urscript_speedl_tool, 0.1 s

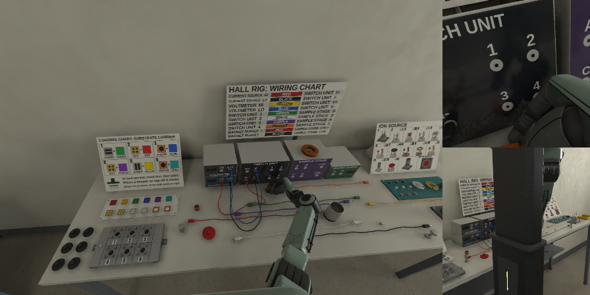R 265 824 585, -63 71 32, 46 1 89, 5, tips 21 37 149, 22 70 151, 8 52 89, -13 48 79. Base. Head 86 42. Camera 841, 0 67 74, 100 0 0

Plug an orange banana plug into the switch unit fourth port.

speedl(in_tool([0.000, 0.000, 0.000, 0.00, 0.00, 0.00]), a=5)
rq_move(255)
set_thumb([-0.009, -0.024, 0.001])
set_index([0.000, 0.000, 0.000])
set_middle([0.000, 0.000, 0.000])
set_ring([0.000, 0.000, 0.000])
set_base([0.000, 0.000, 0.00])
set_head([0.00, 0.00])
